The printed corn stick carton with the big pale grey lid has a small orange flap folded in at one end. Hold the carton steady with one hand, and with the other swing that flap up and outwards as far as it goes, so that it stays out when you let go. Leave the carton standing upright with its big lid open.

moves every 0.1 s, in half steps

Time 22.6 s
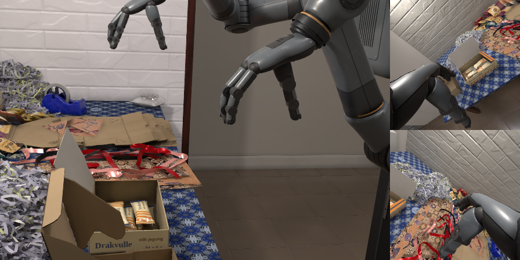C516 R466527531500600500401500485096t517487622i529606624m506607625r482607621e534511609 L529544434500600500599500516096t517513622i529394623m506393625r482393621e600565462

hold
Rt507504501i500503499m500501500
Rt537526501i501512494m500509498r500504499
Rt558556488i503527483m500525493r499513495
Rt550581467i504531477m500533487r497527485
Rt510587454i503523481m500529484r497530480
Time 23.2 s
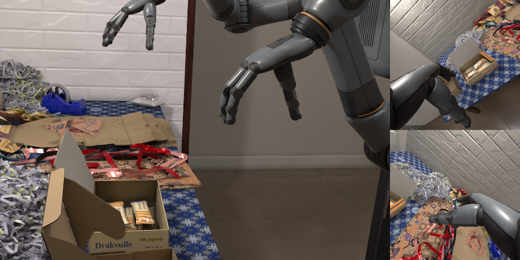C516 R466527531500600500401500485074t577539611i532628611m506632618r481621615e534511609 L529544434500600500599500516096t517513622i529394623m506393625r482393621e600565462

Rt482563463m500520484
Rt481529483i501506494m500509491
Rt491507497i500502498m500502498
Rt496492508i498479516m500479514r501489509
Rt490478513i494443527m500426517r505449520
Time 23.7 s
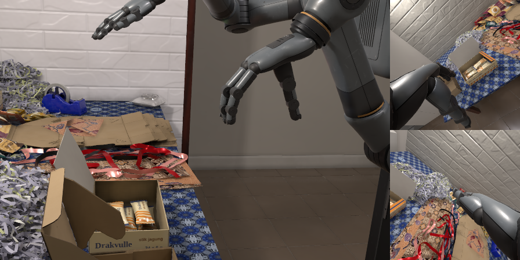C516 R466527531500600500401500485025t563597578i532634606m506644609r479639602e534511609 L529544434500600500599500516096t517513622i529394623m506393625r482393621e600565461

Rt479466511i492421520m500402482r508410498
Rt468457500i494434505m500426458r507416459
Rt472466496i496462496m500469461r503454452
Rt483480494i499484496r500489470
Rt489491494i500497499m500498493
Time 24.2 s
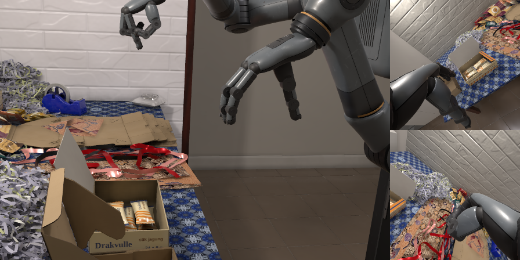C516 R466527531500600500401500485000t535551587i523545623m506545581r487541574e534511609 L529544434500600500599500516096t517513622i529394623m506393625r482393621e600565461

Rt491496495m500499495r500500495 Lm500501500r500501500
R502504490501496502500t491497496i500505502r500500496 L494504500t500495502i499506501m500506500r501506500
R505512474503492505500t491497496 L485510502t500489502i499511501m500512500r501512500e507500489
R506524454506486508500t492497496m500500499 L474518506500502500500i499512501m500512500r501512500e512502478
R508534436511478513500t492497495 L461526507t500489500i499512500m500512500r501512500e514500470
